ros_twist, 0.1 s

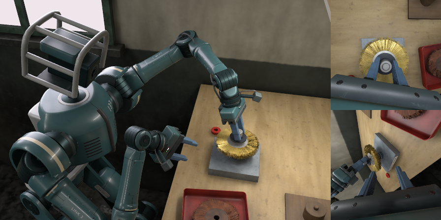R 411 59 997, 47 65 -59, -35 -48 -80, 50. L 530 220 988, 32 -1 -95, -1 -100 0, 30. Base. Camera 737 -723 1800, -37 71 -60, 89 45 -2

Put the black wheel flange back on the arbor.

right_twist: {linear: {x: 0.000, y: 0.000, z: 0.000}, angular: {x: 0.00, y: 0.00, z: 0.00}}
right_gripper: {position: 0.050}
left_twist: {linear: {x: 0.001, y: 0.001, z: -0.029}, angular: {x: 0.00, y: 0.00, z: 0.00}}
left_gripper: {position: 0.000}
cmd_vel: {linear: {x: 0.000, y: 0.000}, angular: {z: 0.00}}
